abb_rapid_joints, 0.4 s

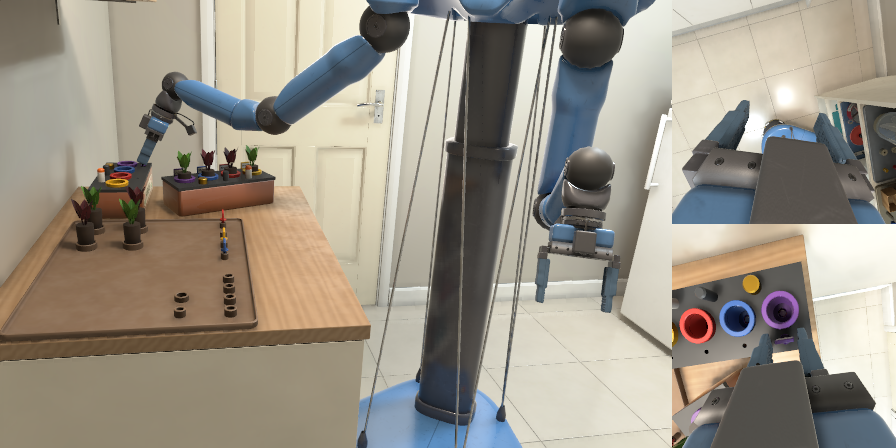R joints 91 45 60 15 -85 -35, 125 -890 103, 25 -34 -91, -81 -58 0, 37. L joints 10 -10 136 0 -104 0, 410 273 77, 37 7 -93, 17 -99 -1, 94. Torso joints 687. Base. Camera 1378 248 495, -87 -37 -33, -41 91 5
T_ROB_R: MoveAbsJ [91.0,44.7,60.1,14.9,-84.6,-35.4], vmax, fine, tool0;
T_ROB_R: g_MoveTo 37.3;
T_ROB_L: MoveAbsJ [9.6,-10.2,136.1,-0.4,-103.9,0.1], vmax, fine, tool0;
T_ROB_L: g_MoveTo 94.0;
Set_torso [687.4];
Set_base [0.0,0.0,0.0];

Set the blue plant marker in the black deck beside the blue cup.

T_ROB_R: MoveAbsJ [91.1,44.9,60.8,14.9,-85.4,-35.3], vmax, fine, tool0;
T_ROB_R: g_MoveTo 40.2;
